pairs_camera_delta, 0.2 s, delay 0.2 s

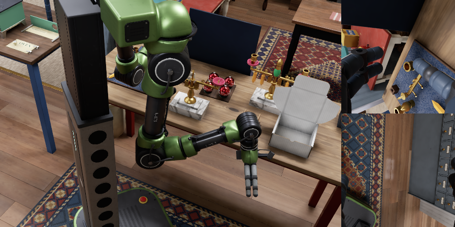R 285 261 1335, 6 100 4, -17 5 -98, 126, tips 0 -75 146, 12 74 147, -12 74 147. L 47 -374 1993, 22 -4 98, -5 100 6, 38, tips 0 28 145, 12 -27 146, -12 -27 146. Base. Camera 1221, 5 -75 -66

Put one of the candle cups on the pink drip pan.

R: position x=+0 y=+0 z=+0 rotation rx=-0.1 ry=+0.0 rz=+0.0 thumb thumb_x=+0 thumb_y=+0 thumb_z=+0 index index_x=+0 index_y=+0 index_z=+0 middle middle_x=+0 middle_y=+0 middle_z=+0 | L: position x=-42 y=-20 z=+94 rotation rx=-24.4 ry=-26.6 rz=-34.2 grip=+1 thumb thumb_x=+0 thumb_y=+0 thumb_z=+0 index index_x=+0 index_y=+0 index_z=+0 middle middle_x=+0 middle_y=+0 middle_z=+0
